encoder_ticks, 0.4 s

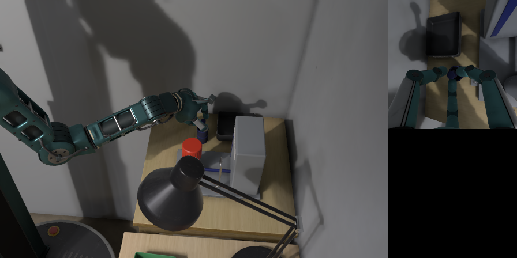R joints -41 15 88 33 -37 131, 475 401 869, 39 39 -84, -24 -83 -50, 20, tips 0 -20 151, 16 9 150, -15 8 150. Torso joints 692. Base. Camera 686 -498 1804, -18 67 -72, 96 28 3
1580,2215,3046,2427,1627,3544,20,0,-20,151,16,9,150,-15,8,150,692,0,0,2048

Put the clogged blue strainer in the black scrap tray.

1580,2215,3038,2432,1633,3537,25,0,-20,153,17,10,152,-18,10,152,692,0,0,2048
